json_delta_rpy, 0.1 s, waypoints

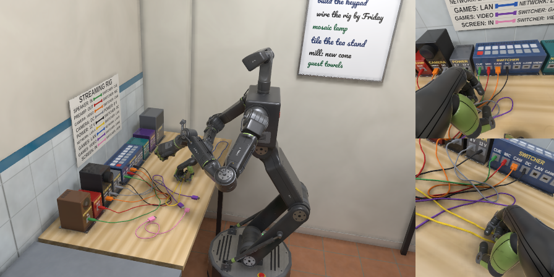R 390 177 804, -3 37 -93, 100 6 -1, 4, tips 17 33 107, 18 61 108, 6 43 74, -10 40 66, -21 39 60. L 476 213 966, 16 -46 -87, -95 -32 0, 11, tips 17 -29 106, 17 -65 108, 7 -44 74, -10 -40 66, -21 -39 60. Base. Camera 22 1794 1826, 14 -90 -42, -99 -17 4

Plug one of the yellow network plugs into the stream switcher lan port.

{"right": {"position": {"x": 0.3, "y": -0.5, "z": -11.1}, "rotation": {"roll": 0.0, "pitch": 0.0, "yaw": -0.1}, "grip": 0.03, "thumb": {"thumb_x": -0.1, "thumb_y": -0.2, "thumb_z": 0.1}, "index": {"index_x": -0.3, "index_y": 0.2, "index_z": 0.0}, "middle": {"middle_x": -0.1, "middle_y": 0.0, "middle_z": 0.1}, "little": {"little_x": 0.2, "little_y": 0.1, "little_z": -0.4}}, "left": {"position": {"x": -0.2, "y": 0.7, "z": -0.4}, "rotation": {"roll": -0.3, "pitch": -0.1, "yaw": 0.1}, "grip": 0.12, "index": {"index_x": 0.2, "index_y": -0.7, "index_z": 0.0}, "middle": {"middle_x": 0.0, "middle_y": -0.2, "middle_z": -0.4}, "ring": {"ring_x": 0.0, "ring_y": 0.0, "ring_z": 0.1}, "little": {"little_x": 0.2, "little_y": 0.0, "little_z": 0.1}}, "base": {"forward": 0.1, "left": 0.0, "turn_left": 0.0}}
